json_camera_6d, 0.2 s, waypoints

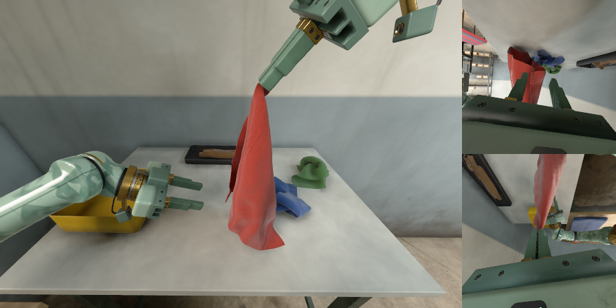R 56 -110 226, -57 56 60, 0 73 -69, 2. L -81 99 368, 85 29 45, -18 -63 75, 44. Base. Head 0 32. Camera 1242, 0 -85 -52
{"right": {"position": [0.056, -0.110, 0.226], "rotation": [0.823, 0.390, 0.414, 0.000, 0.728, -0.686], "gripper": 0.002}, "left": {"position": [-0.081, 0.099, 0.368], "rotation": [-0.501, 0.718, 0.482, -0.182, -0.633, 0.753], "gripper": 0.044}, "base": [0.000, 0.000, 0.000], "head": [0.000, 0.551]}

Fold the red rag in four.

{"right": {"position": [0.056, -0.110, 0.226], "rotation": [0.823, 0.390, 0.413, -0.001, 0.728, -0.685], "gripper": 0.001}, "left": {"position": [-0.077, 0.100, 0.364], "rotation": [-0.456, 0.762, 0.460, -0.256, -0.608, 0.752], "gripper": 0.044}, "base": [0.000, 0.000, 0.000], "head": [-0.002, 0.551]}
